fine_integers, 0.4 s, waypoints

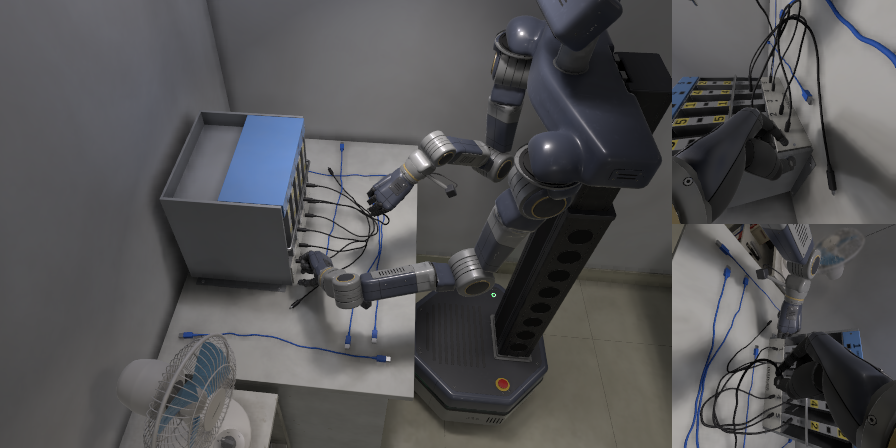R 400 32 197, 44 -26 -86, 52 85 1, 0, tips 15 37 125, 16 58 127, 7 44 66, -10 42 59, -22 40 54. L 585 178 69, 72 -7 -69, 5 100 -5, 9, tips 15 -30 125, 15 -64 125, 7 -43 74, -10 -40 66, -22 -39 60. Base. Camera 391 948 1234, 8 -63 -77, -99 -11 -2
39960,3192,19722,7156,25186,-1823,0,1466,3681,12468,1580,5850,12677,670,4439,6644,-979,4186,5922,-2165,4041,5375,58530,17778,6901,270,23339,-873,889,1500,-2958,12475,1543,-6351,12528,662,-4342,7380,-985,-4002,6598,-2154,-3918,5964,0,0,0

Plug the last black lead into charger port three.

44574,2787,18363,3616,24449,-1033,0,1628,5040,12006,1790,4490,12209,670,4439,6389,-977,4308,5632,-2164,4139,5227,58605,17935,6919,264,23343,-871,841,1483,-2957,12475,1534,-6359,12526,658,-4343,7391,-989,-3993,6595,-2133,-3921,5973,51,5,-1
